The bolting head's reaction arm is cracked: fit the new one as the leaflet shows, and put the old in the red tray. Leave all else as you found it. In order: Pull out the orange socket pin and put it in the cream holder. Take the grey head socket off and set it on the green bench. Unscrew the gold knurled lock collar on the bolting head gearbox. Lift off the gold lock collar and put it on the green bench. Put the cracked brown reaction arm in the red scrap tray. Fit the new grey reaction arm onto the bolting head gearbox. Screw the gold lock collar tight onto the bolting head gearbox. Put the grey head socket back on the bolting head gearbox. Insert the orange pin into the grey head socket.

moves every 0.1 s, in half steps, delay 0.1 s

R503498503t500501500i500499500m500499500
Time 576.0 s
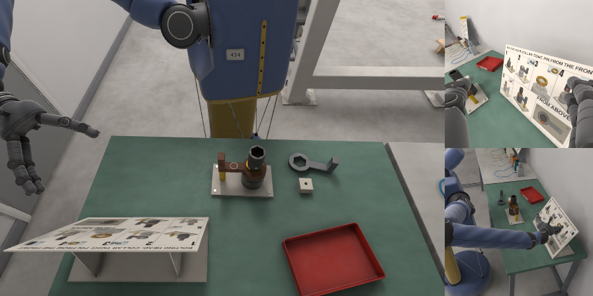C556 R399615320573539445433526430152t500408677i515590678m485590678e341535475

Rt500509500i500491500m500491500
R501500502t500512500i500488500m500488500
Rt500511500i500489500m500489500
Rt500509499i500490499m500490499
Rt500507499i500489499m500489499
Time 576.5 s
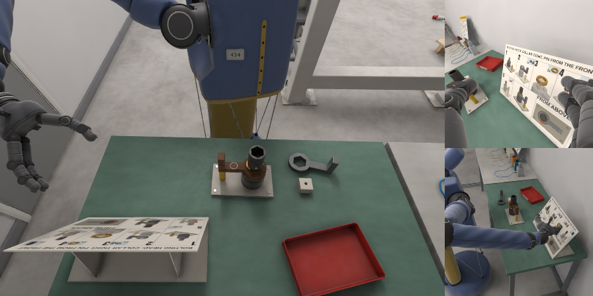C556 R399616320573539445433526430136t500420677i515578679m485578679e340535475

Rt500506500i500489500m500489500
Rt500506500i500488500m500488500
Rt500507500i500488500m500488500
Rt500508500i500488500m500488500
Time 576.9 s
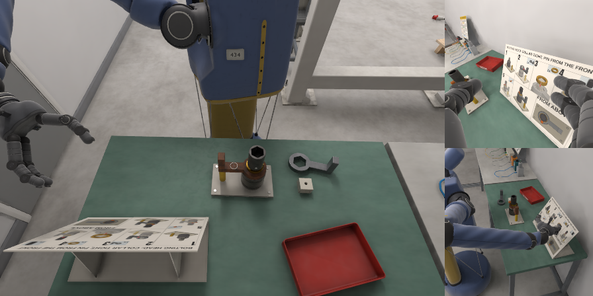C556 R399616320573539445433526430115t500428677i515565678m485565678e340535475

R504494505t500508500i500488500m500488500
Rt500509500i500488500m500488500
Rt500509500i500488500m500488500
Rt500509500i500488500m500488500
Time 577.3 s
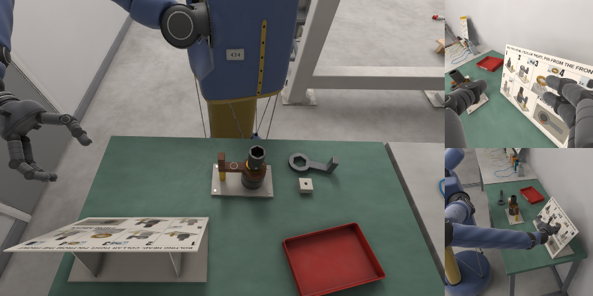C556 R399615321573539444433526430091t500437677i515551678m485551678e341535475

Rt500509500i500488500m500488500
Rt500510500i500488500m500488500
Rt500512500i500488500m500488500
Rt500512500i500488500m500488500 B497501499
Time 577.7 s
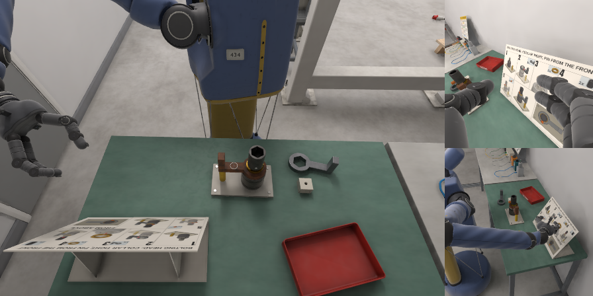C556 R399615321573539445433526430066t500449677i515537678m485537678e341535475

Rt500512500i500489500m500489500 B491504497
Rt500512500i500495500m500495500 B483509494
Rt500512500i500496500m500496500 B474513490
Rt500512500 B467516487
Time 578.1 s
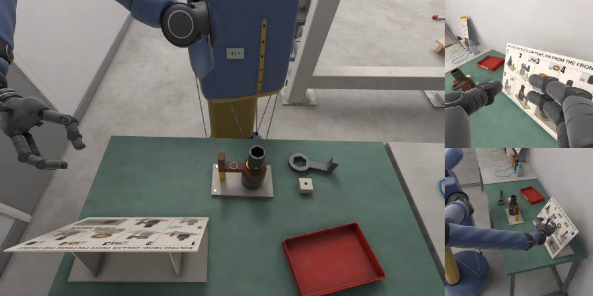C556 R399616325573539444433527431039t500463677i515524678m485524678e342535482

Rt500504499i500495499m500495499 B460520485
Rt500501500i500499500m500499500 B454523483
Rt500504499i500498499m500498499 B449526481
Rt500515496i500491497m500491497 B445528479
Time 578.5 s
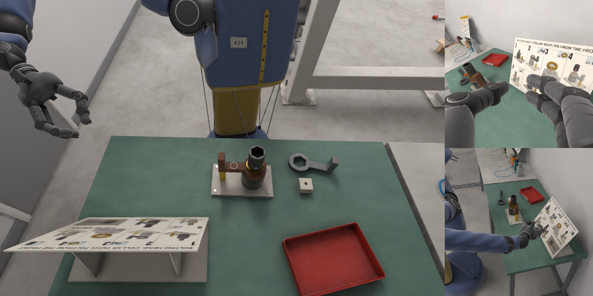C556 R397615350570539441430527434027t500472676i515521678m485521678e348535508

R504496502t500504500i500501500m500501500 B442530478
B440531478
B439531477
B439530477
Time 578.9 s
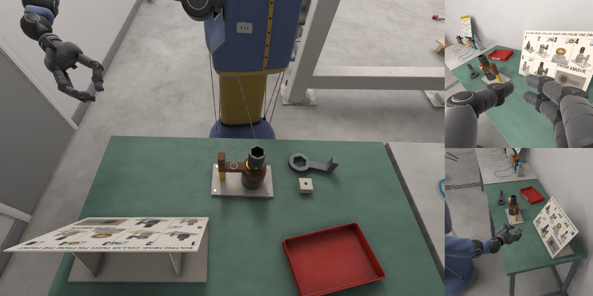C556 R398615385566539436425526439018t500479676i515520677m485520677e358535545

B441530478
B444529479
B448526480
B453523482
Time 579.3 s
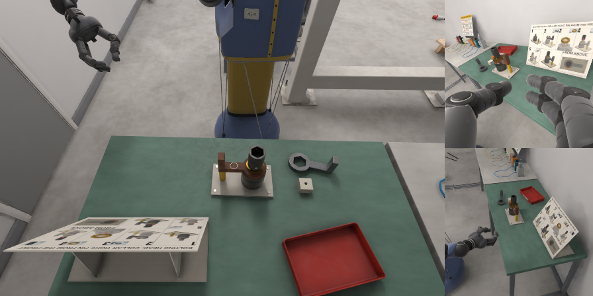C556 R400615421562539432421526444022t500477676i515522678m485522678e372535583

B459521485
B466517488
B474513490
B482509493
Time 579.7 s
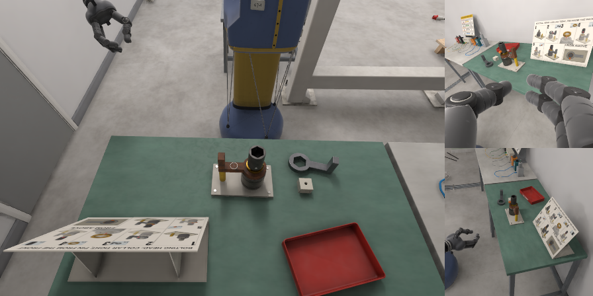C556 R404615446558539429419526448022t500477676i515522678m485522678e382535609

B490505496
hold
hold
hold
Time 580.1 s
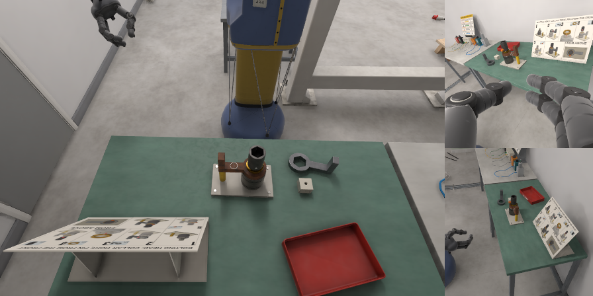C556 R404615453557539428418526449022t500477676i515522678m485522678e386535617

hold
hold
hold
hold
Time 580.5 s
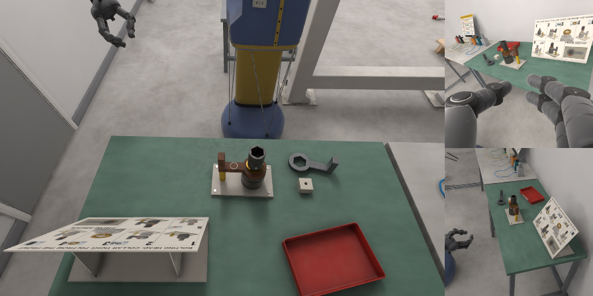C556 R404615453557539428418526449022t500477676i515522678m485522678e386535617

R507502487503506485500
R513506469506512469500
R516512456509514460500
R518512452509516454500
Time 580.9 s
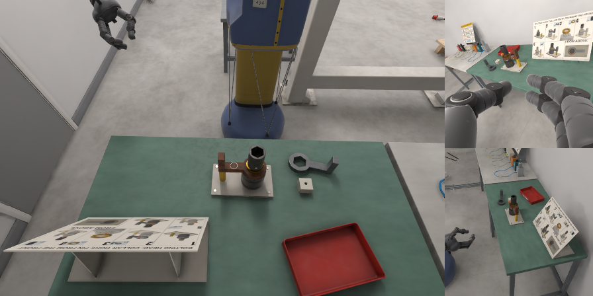C556 R406616449558534426420537453022t500477676i515522678m485522678e382541616

R522512451511518450500
R524510453511516450500
R525510454511516450500
R523510456511514450500
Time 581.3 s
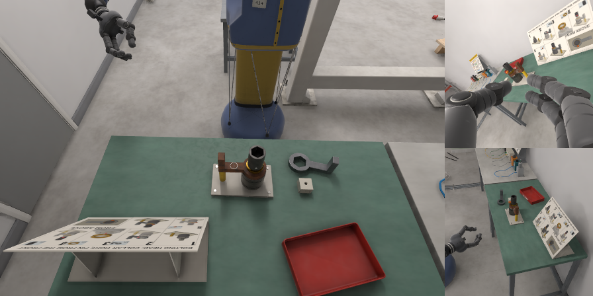C556 R410619438559519422435568467022t500477676i515522678m485522678e371558610

R522508457511512450500
R523508458511512450500
R524506460510510448500
R526504462510508448500
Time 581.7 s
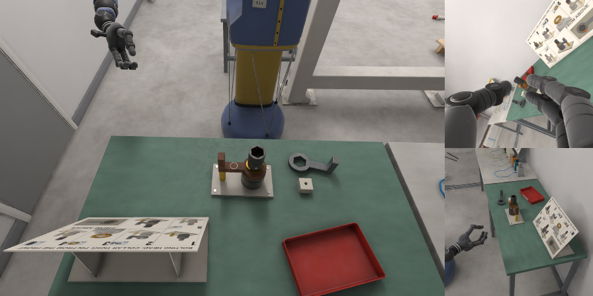C556 R414621428557505418463591480022t500477676i515522678m485522678e364573602

R526506462513506449500
R524504463513506449500
R524504463511504447500
R525504464510504448500
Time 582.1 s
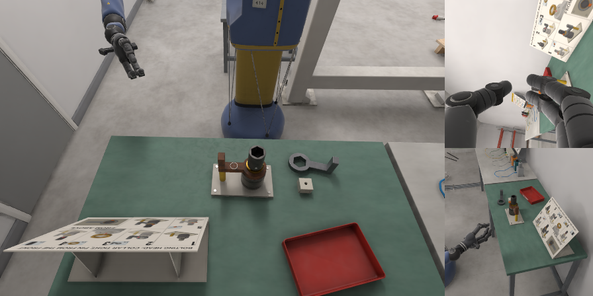C556 R419623419552492415501600491022t500477676i515522678m485522678e359586593

R526504466510502448500
R526504469511500447500
R526504469511500447500
R528504467510500448500
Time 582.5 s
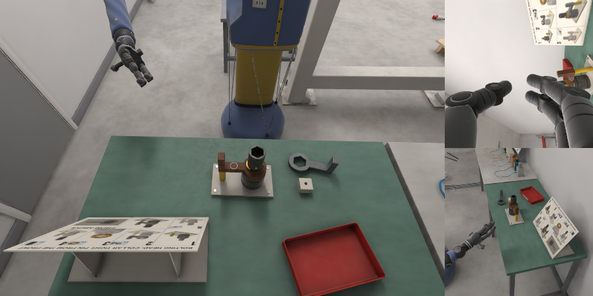C556 R424624410545480413540591500023t500477676i515522678m485522678e356598582

R528506467510498448500
R527506470510496448500
R527506473510496448500
R527506473510494448500
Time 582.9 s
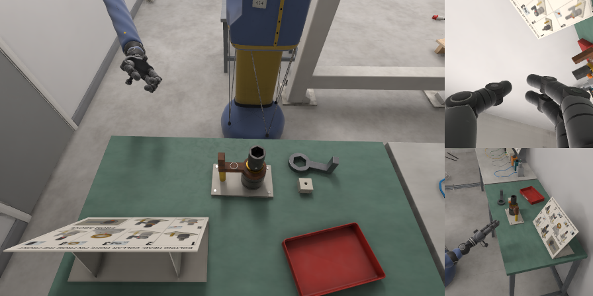C556 R429625403537471412573568508023t500477676i515522678m485522678e354609570

R529506472510494448500
R530506473509494447500
R531506475509492447500
R531506475510492448500
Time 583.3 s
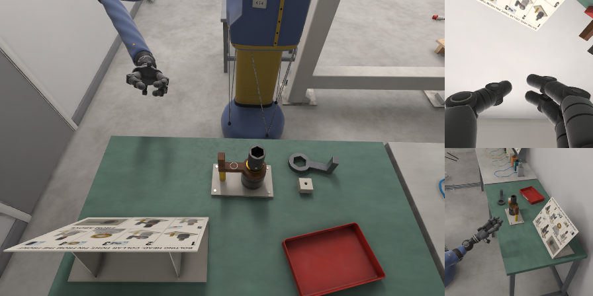C556 R434627396529464411593533517023t500477676i515522678m485522678e355621559

R531508478510492448500
R534510478507492448500e513550449
R532510476507492448500e516548446
R532510476507490448500
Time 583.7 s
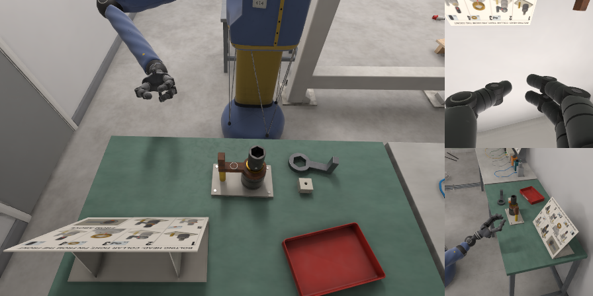C556 R440630391520461410597493525023t500477676i515522678m485522678e357632548

R535510480507490448500
R536510481507490448500
R538512480507490448500
R539514481506490449500
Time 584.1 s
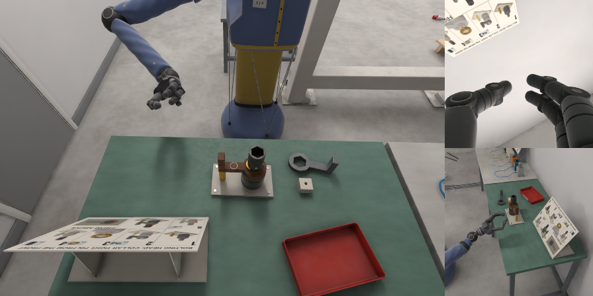C556 R447632385511460409583454531023t500477676i515522678m485522678e362643538

R540514483506490449500e526548453
R540514483507490448500
R543514483506488449500
R544516485504488448500
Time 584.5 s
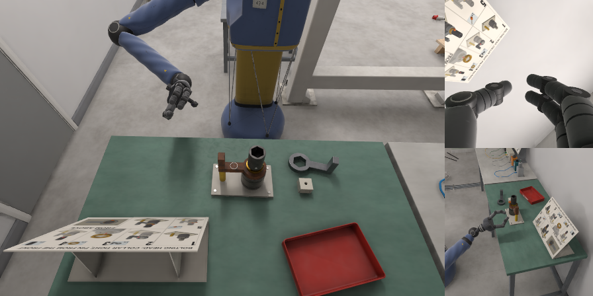C556 R455636381504462407556424533023t500477676i515522678m485522678e368654527

R544514485504490448500
R547516485506490449500e537546460
R548516487506488449500e538542461
R550516488506488449500e539546466
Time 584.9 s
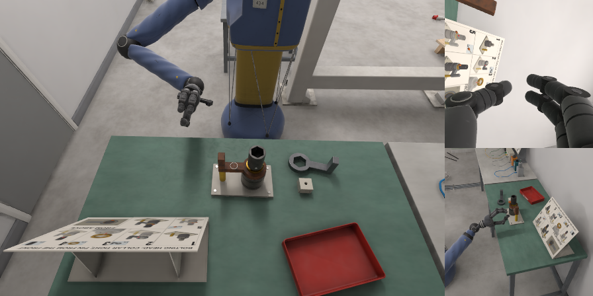C556 R464641377498466406519408533023t500477676i515522678m485522678e376666518

R552518491507490448500e544550465
R555516492507490448500e545548464
R557516490506490449500e549548466
R553516493505492452500e547544470
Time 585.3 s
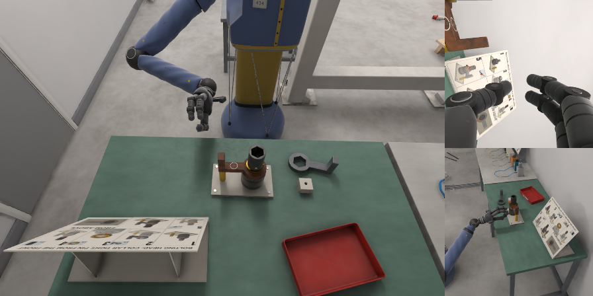C556 R475645374494472404478407528023t500477676i515522678m485522678e386677510

R534508498502494470500
hold
R503496503500500500500
hold
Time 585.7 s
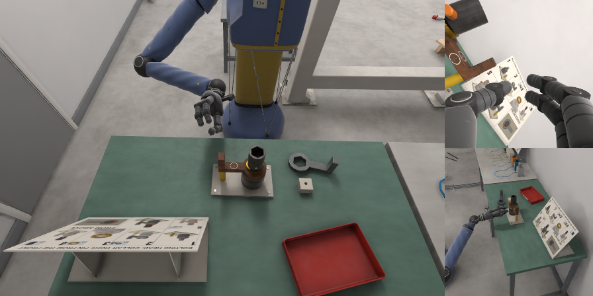C556 R482648373492476403456414525023t500477676i515522678m485522678e393684505

R506498501500500497500
R527506499502496478500
R552514497505492458500
R564516497507492451500e554544472
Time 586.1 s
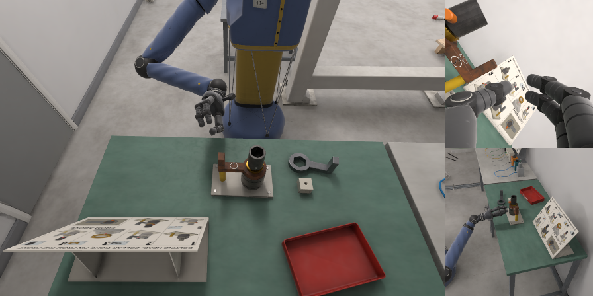C556 R484649372492478403449417524023t500477676i515522678m485522678e395686504

R566516499507492448500e556540471
R567516500507492448500e558542474
R568516502507492448500e562544478
R569516503507492448500e565544479
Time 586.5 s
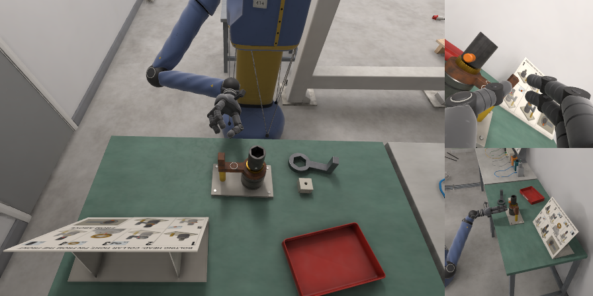C556 R498653371491486401420442515023t500477676i515522678m485522678e409696498

R573516505507492448500e566542480
R573516505508492450500e566538483
R568512505508494453500e558532486
R555510505507494461500e543522493
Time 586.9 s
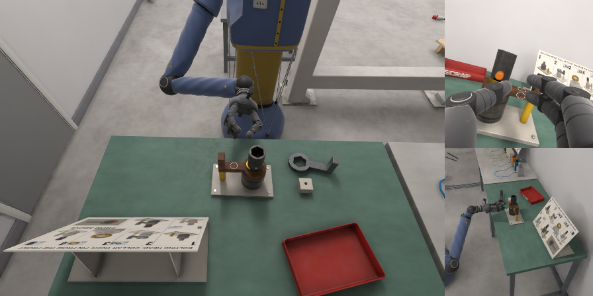C556 R513658372494495400403478507023t500477676i515522678m485522678e425706493

R539508504505496471500e526514497
R521504504502498486500
hold
R504496502
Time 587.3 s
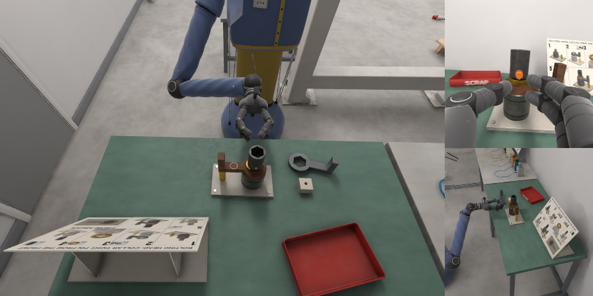C556 R522660372496500400400500504023t500477676i515522678m485522678e433710492

hold
R503496500
R503496485500500500500
R502496468
R503496459
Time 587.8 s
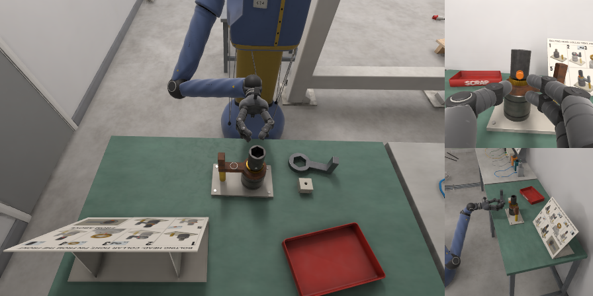C556 R522660371496500400400500504023t500477676i515522678m485522678e433709491

R503496456e488478479
R504494461e487476480
R501496466t500503500i500497500m500497500
R501496473502498499500t500504500i500496500m500496500
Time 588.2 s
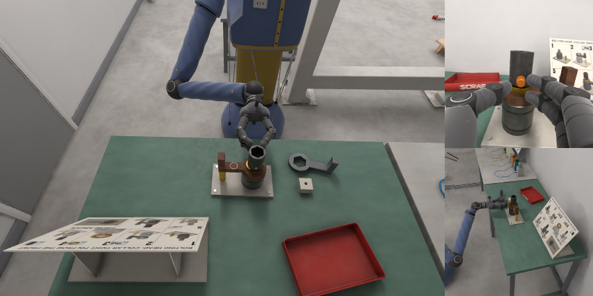C556 R522660361496500400400500504023t500477676i515522678m485522678e433706486

R501496482t500504500
R502496493500500500500t500504500i500496500m500496500
Rt500504500i500496500m500496500
Rt500504500i500496500m500496500
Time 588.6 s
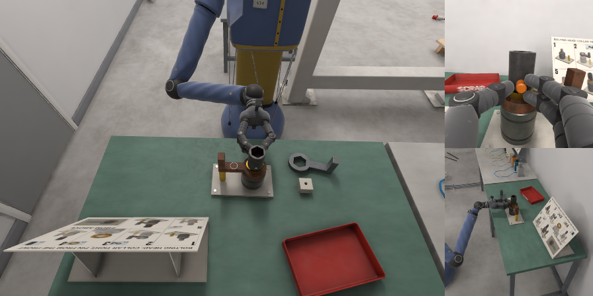C556 R522660356496501400400501504014t500481676i515518678m485518678e432704485

R501496502t500504500i500496500m500496500
Rt500504500i500501500m500496500
Rt500499500i500501500m500496500
Rt500502499i500497499m500499499
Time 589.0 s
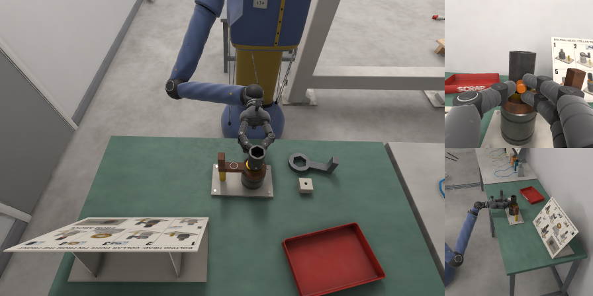C556 R522660356496501400400501504008t500485677i515515678m485514678e432704485

Rt500506497i500493498m500496498
R503498503t500506498i500495499m500497499
R504498517t500506498i500496499m500496499
R505496532t500507497i500495498m500496498e493504511
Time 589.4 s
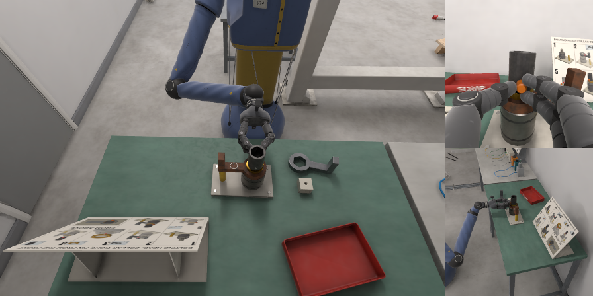C556 R522660356496501400400501504006t500485676i515514678m485513678e432704485

R505496542i500494498m500495498e493508513
R504496550498500501500t500507497e498514517
R505492557497500505500t500508497i500493497m500495498e498516520
R507484556496500514500t500509496i500492497m500494498
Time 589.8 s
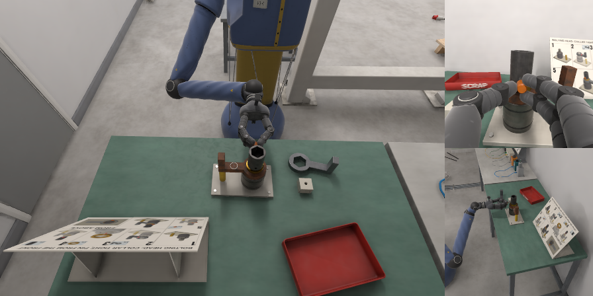C556 R523660365497500400400500503005t500486676i515514678m485512677e432707488

R507470538490498529500t500510496
R505456516483496542500i500491497m500494498
R504452505480496549500e450458492
R508454504480496552500e447454489
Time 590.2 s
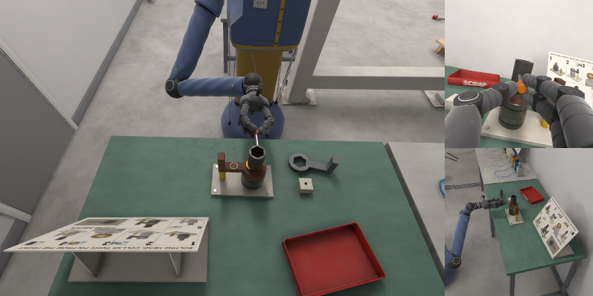C556 R523654373499492400402480502004t500487676i515514678m485512677e429706490

R510456502480496552500e451456493
R511458501479498550500e454456494
R510460500479498550500e454452494
R510464497479500550500e454452494
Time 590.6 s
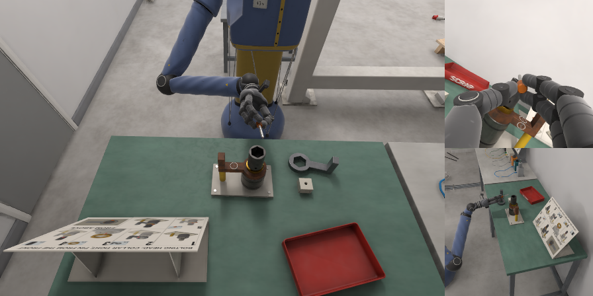C556 R525644373506479403417445507004t500487676i515514678m485512677e420697487

R510466497479500550500
R512468496479500550500
R513470494479502550500
R515472493478502549500e462450492
